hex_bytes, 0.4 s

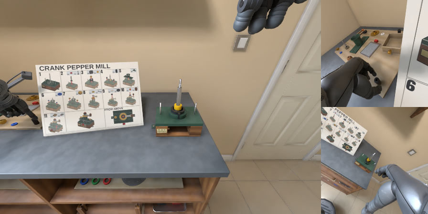R 89 -18 89, 0 100 -3, 0 3 100, 96, tips 15 -12 123, 21 106 124, 4 106 125, -13 107 122, -28 104 102. L -578 307 432, 13 97 22, 87 0 -49, 16, tips 15 -25 125, 15 -68 125, 7 -44 74, -10 -40 66, -21 -40 59. Base. Head 0 17. Camera 368, 0 52 86, 100 0 0

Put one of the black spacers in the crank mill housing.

8088048008008008000008008008008008008008008008008008008008008008007B17CA8C9800800800D47800800800800800800800800800800800800800800800800800800800800
